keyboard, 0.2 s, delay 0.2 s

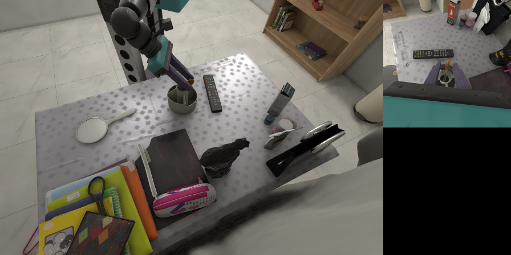R 6 476 481, 65 76 -2, -6 2 -100, 40. Camera 608, 3 85 52, 100 -3 0

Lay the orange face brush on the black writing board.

> x40
